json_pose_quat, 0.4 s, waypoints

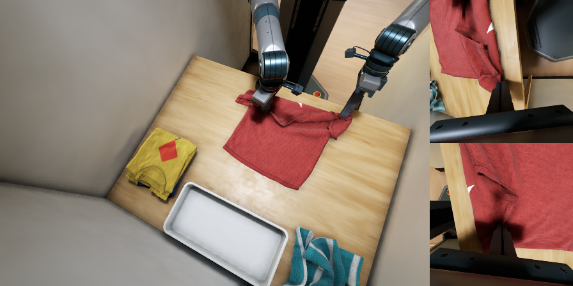R 373 -59 16, 0 0 -100, 94 -35 0, 2. L 329 214 33, 42 -6 -91, -89 14 -42, 2. Camera 789 -23 812, -27 -21 -94, -31 94 -12
{"right": {"position": [0.373, -0.059, 0.016], "rotation": [0.000, 0.822, 0.569, -0.001], "gripper": 0.002}, "left": {"position": [0.329, 0.214, 0.033], "rotation": [0.142, -0.635, 0.741, -0.165], "gripper": 0.002}}

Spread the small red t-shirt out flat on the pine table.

{"right": {"position": [0.369, -0.058, 0.018], "rotation": [0.001, 0.821, 0.570, 0.001], "gripper": 0.001}, "left": {"position": [0.328, 0.214, 0.033], "rotation": [0.141, -0.635, 0.741, -0.165], "gripper": 0.000}}
